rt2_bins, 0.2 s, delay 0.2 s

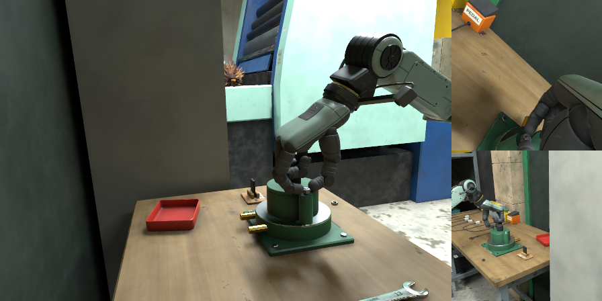R 690 152 915, 0 -10 -100, 100 5 0, 2, tips 22 40 129, 24 70 131, 8 52 86, -13 48 78. Camera 896 643 1110, -14 -97 -21, -99 15 -5

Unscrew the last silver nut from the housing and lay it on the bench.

0 128 128 128 129 127 119 255 129 132 126 129 124 126 128 128 125 128 127 126
